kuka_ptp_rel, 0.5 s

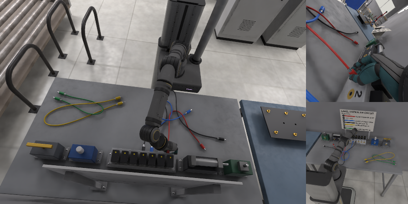R joints 18 61 10 47 30 76 -113, 602 -27 55, 12 0 -99, 1 100 0, 10, tips 15 29 104, 22 51 106, 3 52 106. Torso joints 538. Base. Camera 804 -171 825, -52 6 -85, -7 99 11

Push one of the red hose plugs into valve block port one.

PTP_REL {A1 0.03, A2 -0.52, A3 -0.02, A4 0.91, A5 -0.03, A6 -0.42, A7 -0.10}
GRIP(0.0)
SET_thumb({thumb_x -0.9, thumb_y -0.6, thumb_z 0.1})
SET_index({index_x -0.4, index_y -0.1, index_z 0.3})
